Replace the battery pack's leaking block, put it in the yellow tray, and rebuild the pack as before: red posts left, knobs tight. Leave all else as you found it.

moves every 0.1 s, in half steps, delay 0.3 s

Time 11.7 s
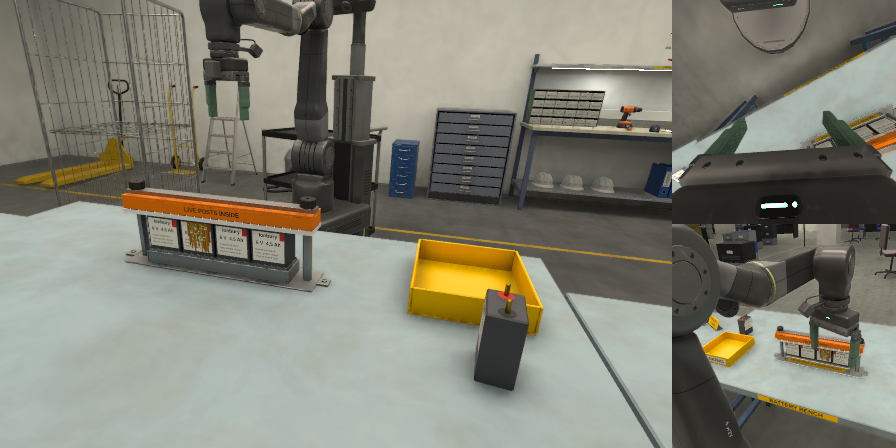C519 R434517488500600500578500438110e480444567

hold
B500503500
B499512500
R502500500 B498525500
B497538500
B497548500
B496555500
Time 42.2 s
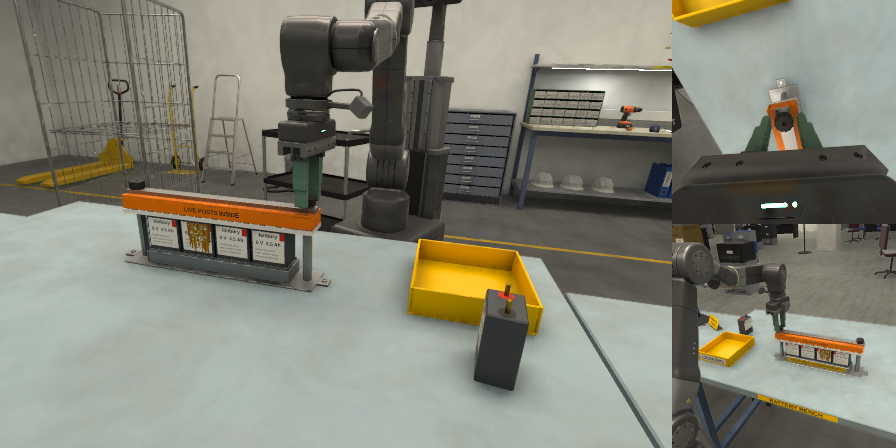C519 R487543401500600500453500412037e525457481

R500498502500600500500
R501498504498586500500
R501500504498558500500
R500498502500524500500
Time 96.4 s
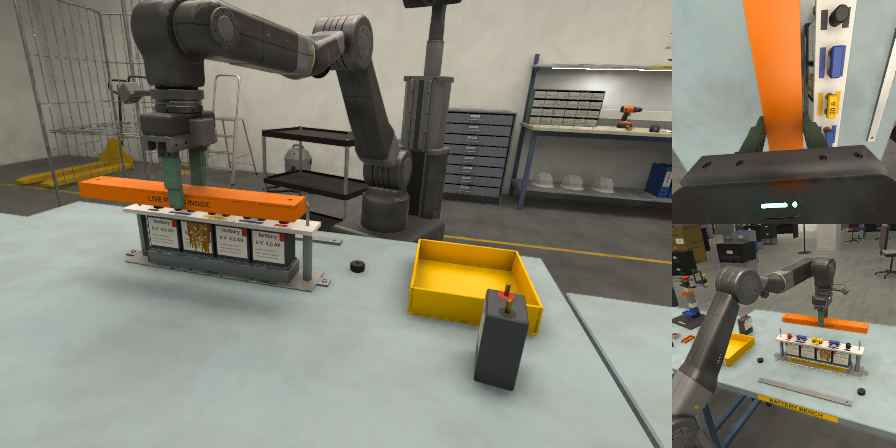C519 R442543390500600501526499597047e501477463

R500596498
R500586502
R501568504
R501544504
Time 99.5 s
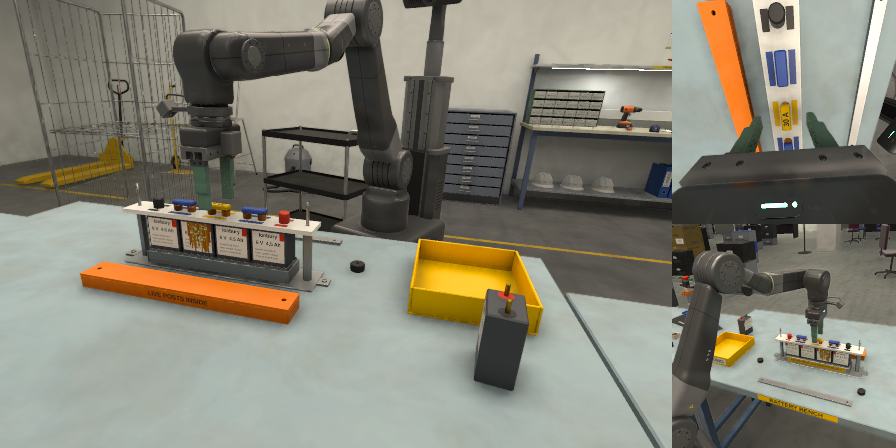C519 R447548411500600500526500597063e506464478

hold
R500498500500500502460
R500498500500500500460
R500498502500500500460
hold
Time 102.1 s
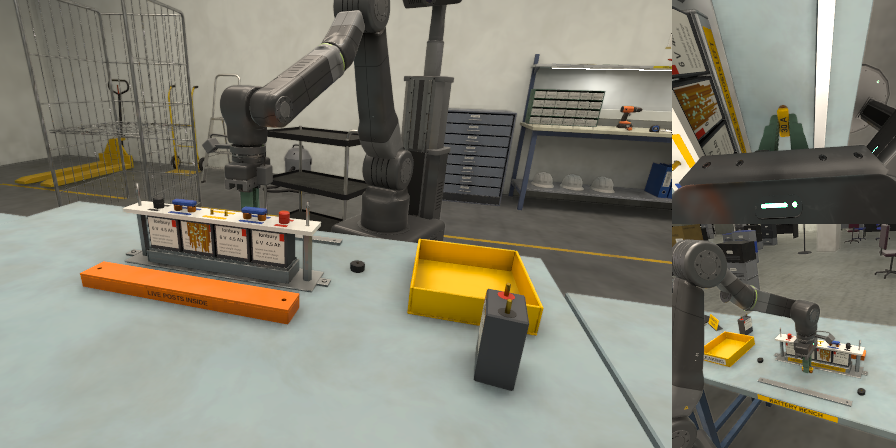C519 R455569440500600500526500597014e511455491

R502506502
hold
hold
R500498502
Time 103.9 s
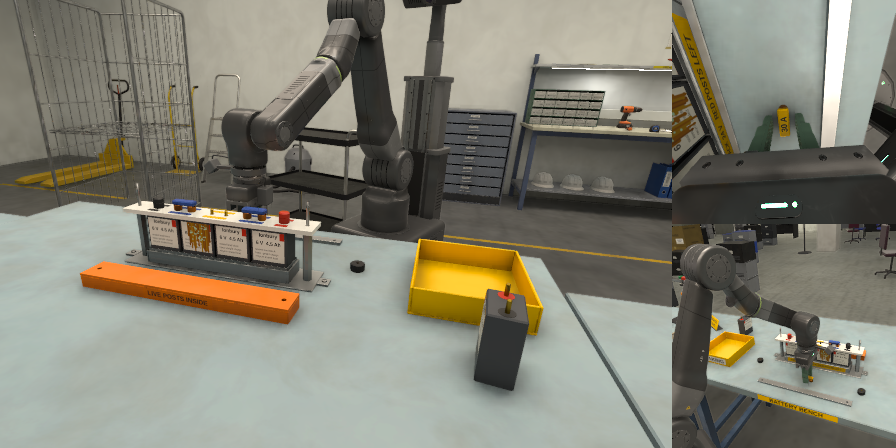C519 R455576440500600500526500597032e508458487

R488398488
R474406474
R453428454
R437452441
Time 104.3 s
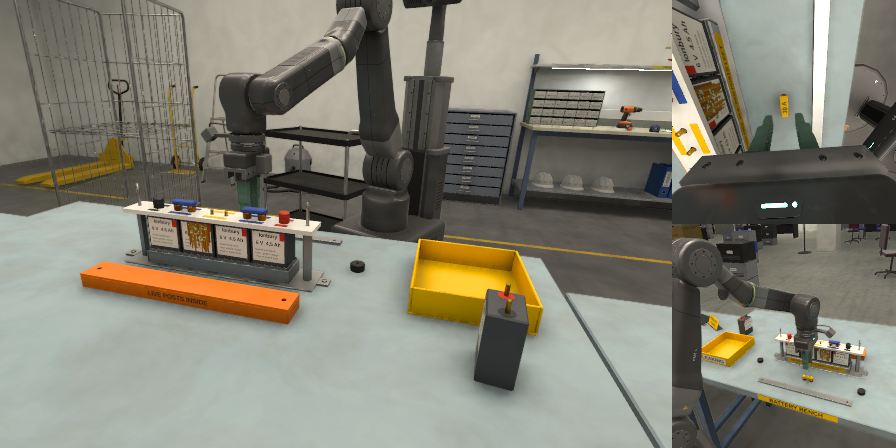C519 R454558440500600500526500597032e513454494

R427476432
R427494430
R436514439
R453526454
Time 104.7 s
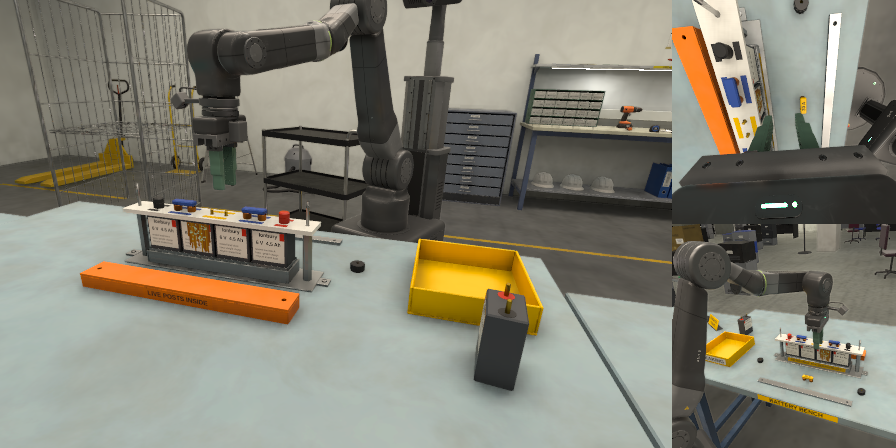C519 R443544429500600500526500597032e509456490

R476532477
R493530495
R500518502
hold
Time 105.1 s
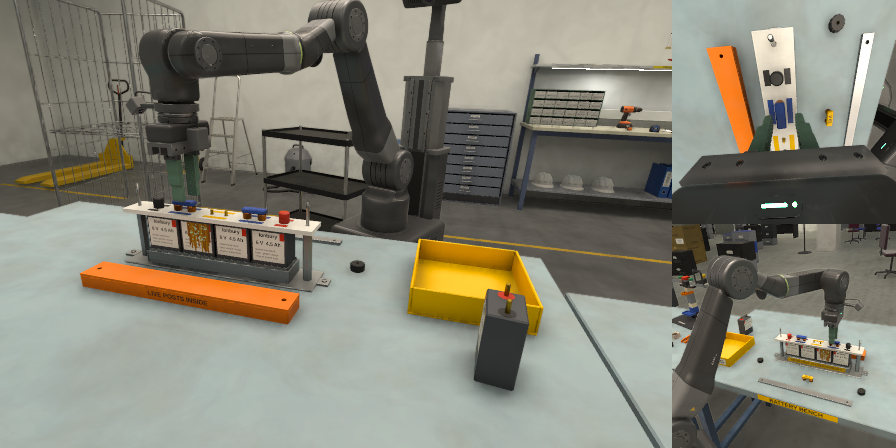C519 R431548416500600501526499597032e498467478

hold
R502498502500500500468
hold
hold
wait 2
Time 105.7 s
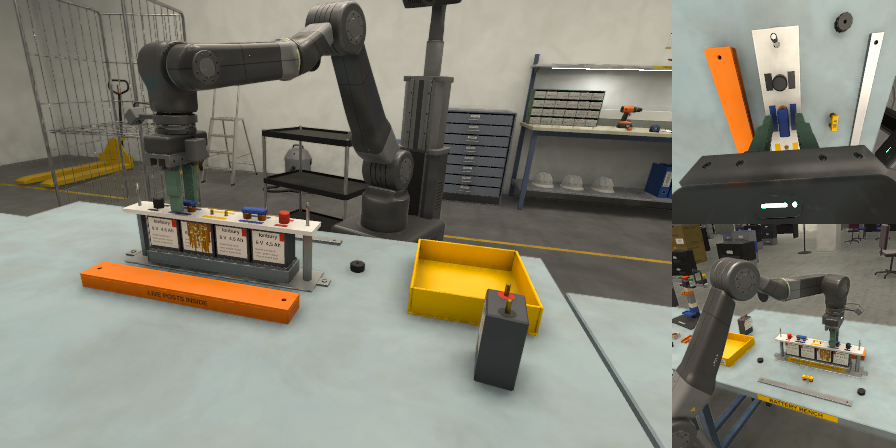C519 R431551416500600500526500597032e497469476

hold
hold
R502486502
R503468506
R506462529
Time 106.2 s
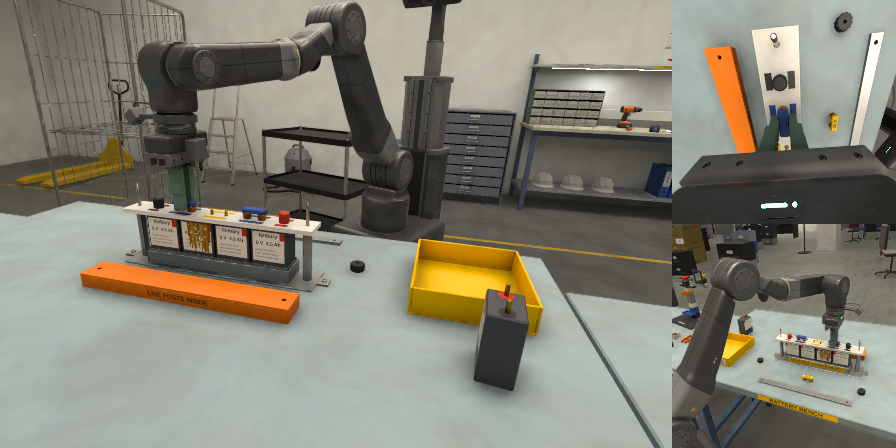C519 R431551416500600500526500597014e497469476

R512474567
R517494590
R519508598
R517532588500500500500
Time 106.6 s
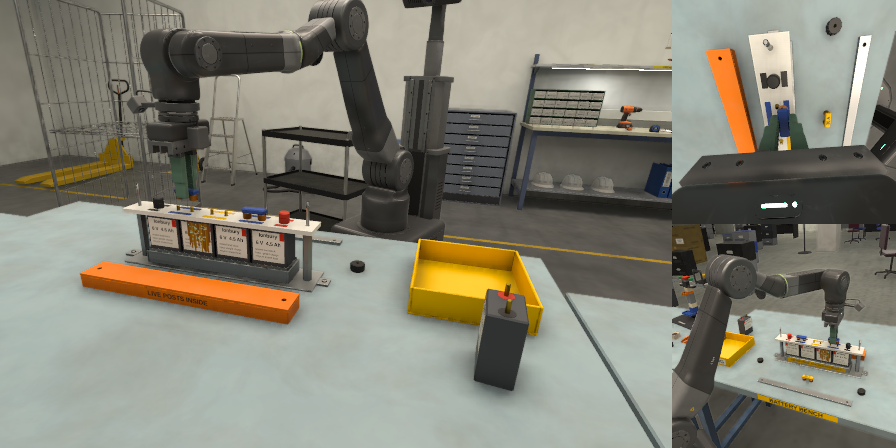C519 R432546420500600500526500597013e499466479

R513558573
R509580549
R506590527
R504590512
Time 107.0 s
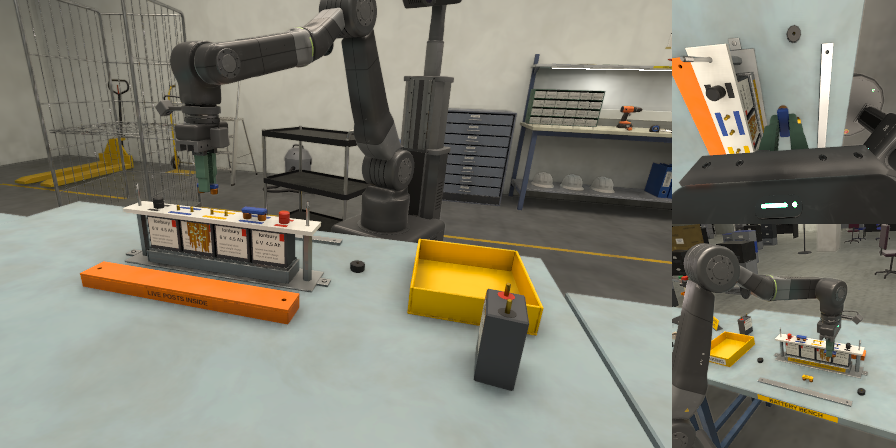C519 R435551440500600500526500597013e504458491

R503580504
R502560502
R502538502
R500518502
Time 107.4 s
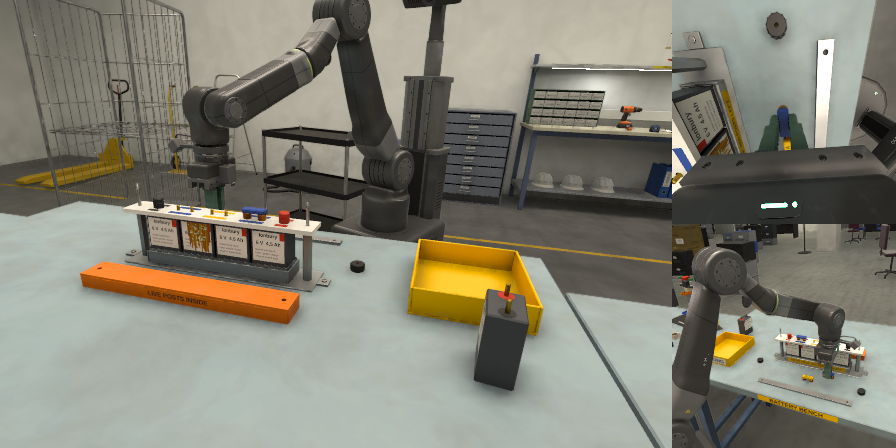C519 R436570445500600500526500597013e500460490

hold
hold
R502500500500500500518
hold
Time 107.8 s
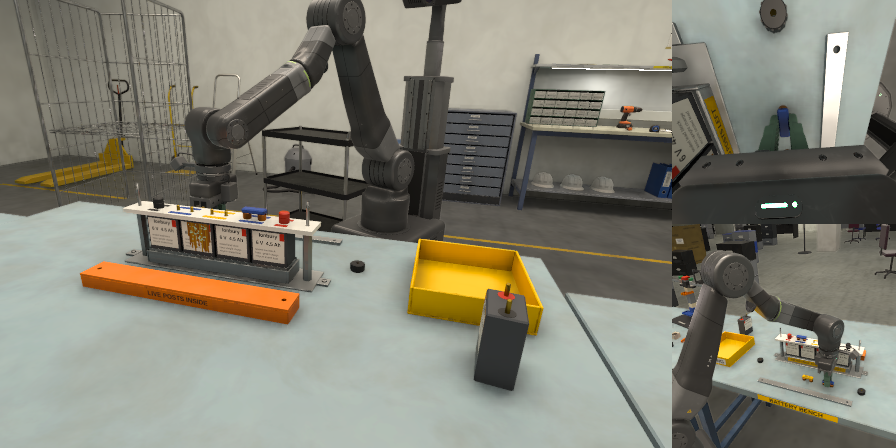C519 R436577445500600500526500597014e497463487

hold
hold
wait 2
R500494502
R500472502
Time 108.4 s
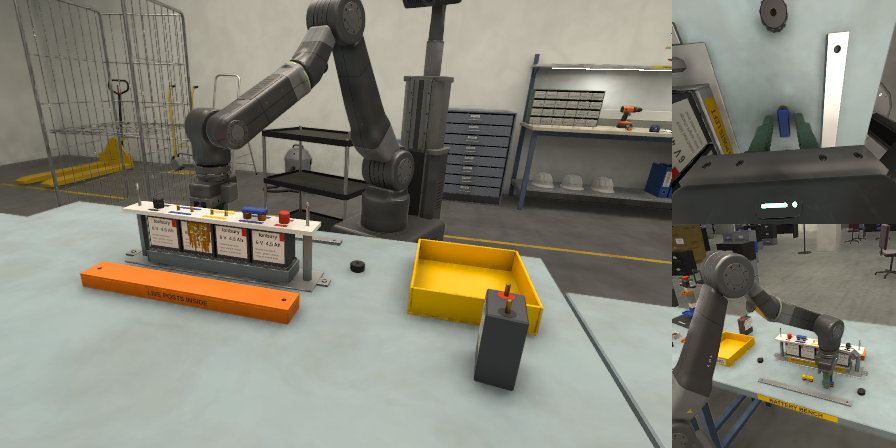C519 R436578445500600500526500597031e497463486

R502446502
R502420502
R500404498
R492400487
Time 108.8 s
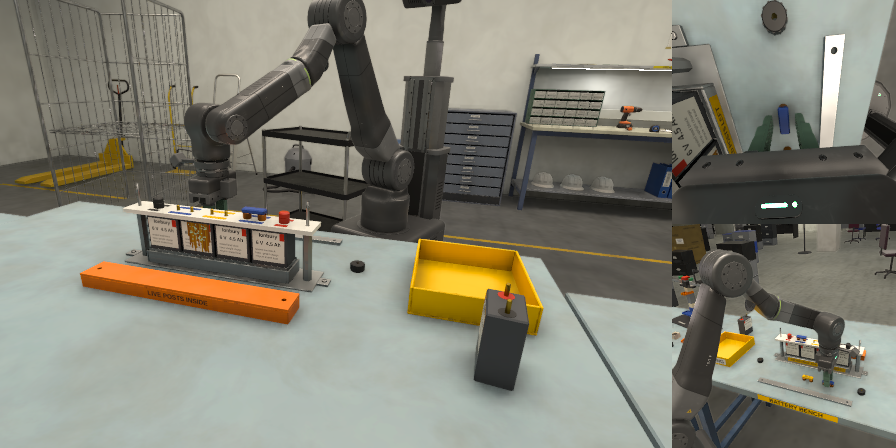C519 R436574445500600500526500597031e498462487

R482406474
R467426454
R454448436
R446472423
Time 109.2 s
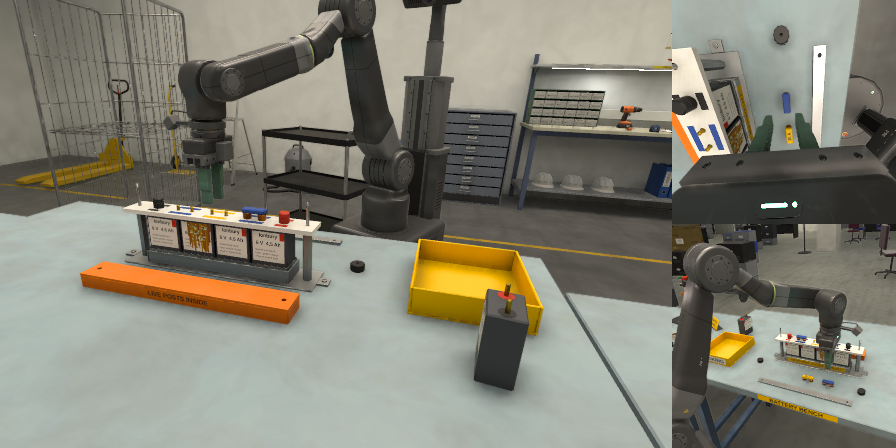C519 R434553443500600500526500597031e503458493

R444492421
R452514432
R464528451
R482534474
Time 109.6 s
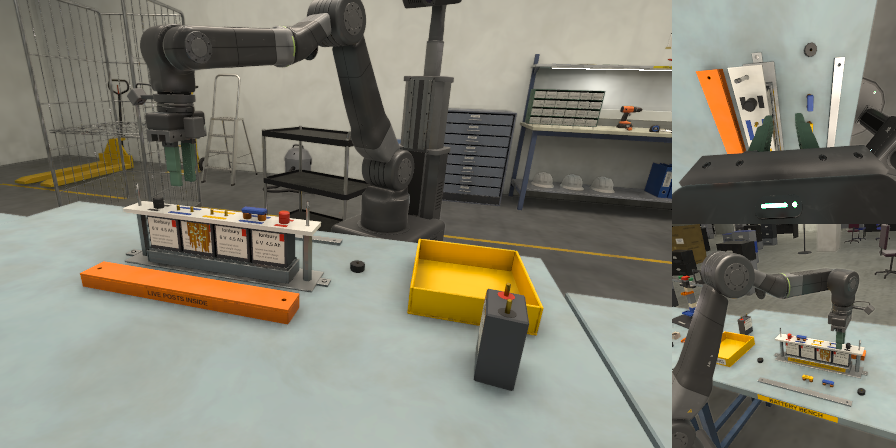C519 R424544429500600500526500597031e497463485

R497530492
R502516502
hold
hold
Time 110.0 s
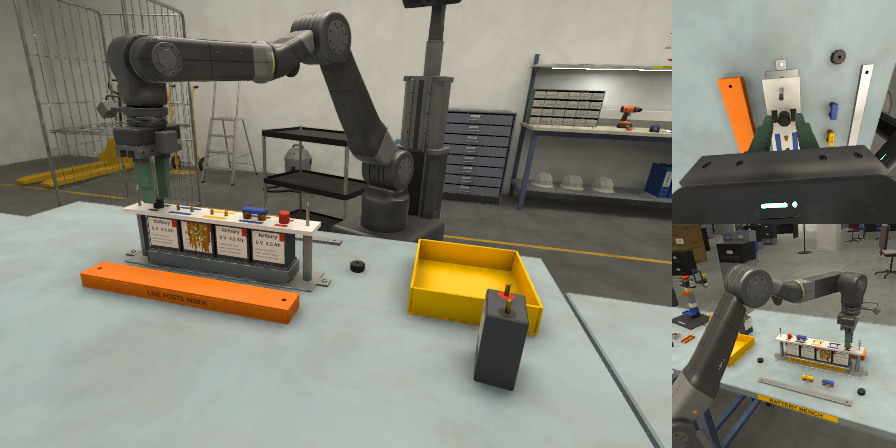C519 R417550420500600500526500597031e489473476

R502498502500500500468
hold
hold
hold
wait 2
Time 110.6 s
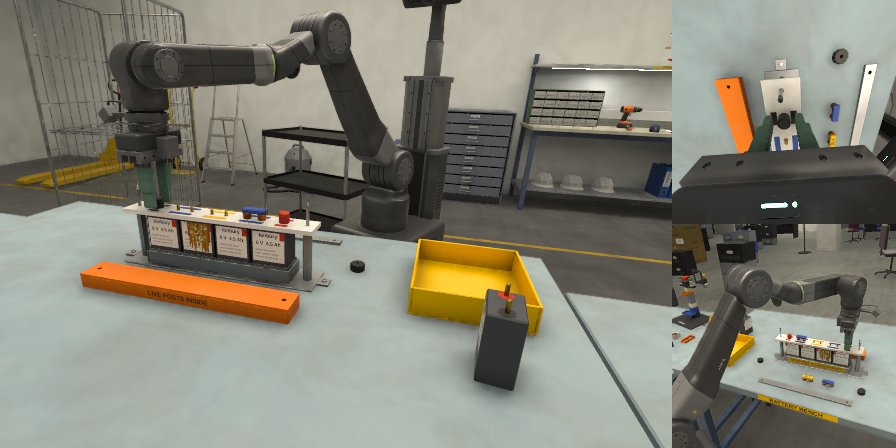C519 R418551420500600500526500597031e489474475

hold
R500486502
R501468506
R505464532
R510476567
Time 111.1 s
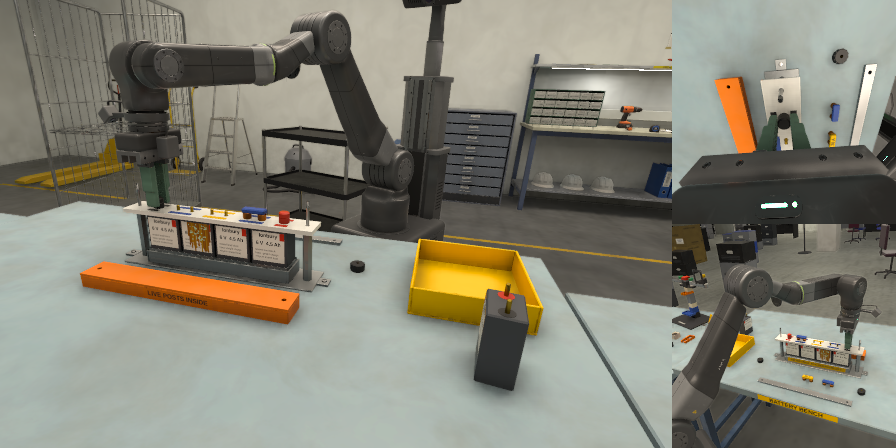C519 R418551420500600500526500597017e489474475

R512494591
R511508600
R511530589
R509556573
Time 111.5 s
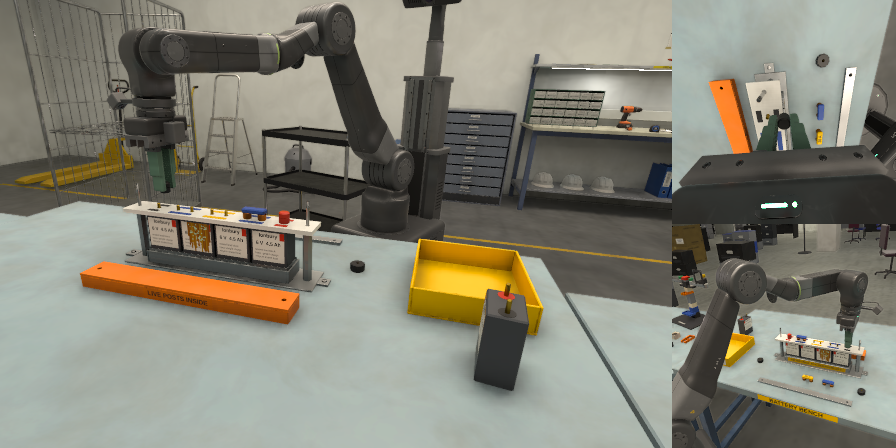C519 R418546429500600500526500597017e492469481

R506578552
R504592528
R504592512
R503582504
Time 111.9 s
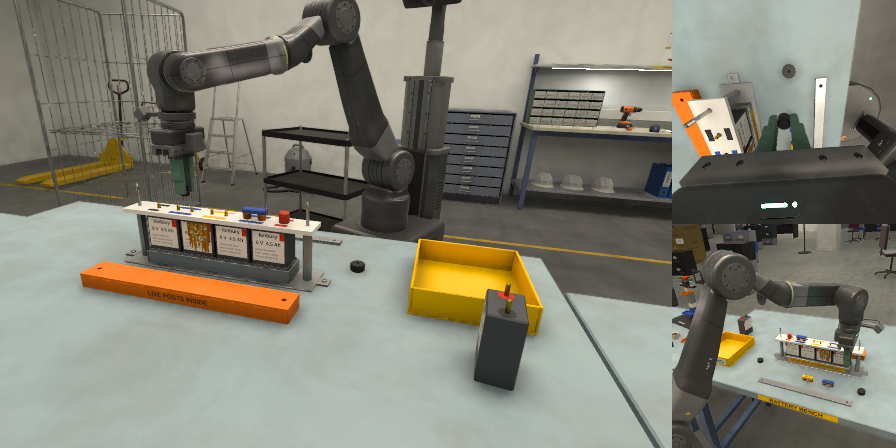C519 R420555447500600500526500597017e494462491

R502560502
R502536500
R502518502
hold
